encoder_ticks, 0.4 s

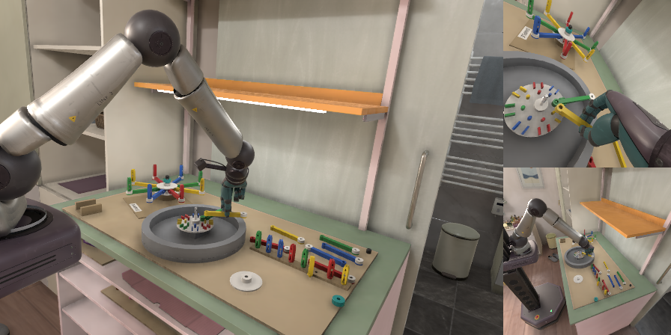R joints 39 46 17 91 40 34 -97, 580 -147 89, 0 -1 -100, 80 60 -1, 6, tips 15 35 124, 24 57 125, 7 56 126, -10 42 56, -22 42 51. Torso joints 726. Base. Camera -212 -633 483, 86 45 -26, 48 -87 8
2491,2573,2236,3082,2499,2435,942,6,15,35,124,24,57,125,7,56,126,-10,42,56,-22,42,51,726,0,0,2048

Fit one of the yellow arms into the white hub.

2500,2580,2243,3086,2499,2439,925,0,16,50,119,22,49,123,6,49,122,-10,42,56,-22,42,51,726,0,0,2048
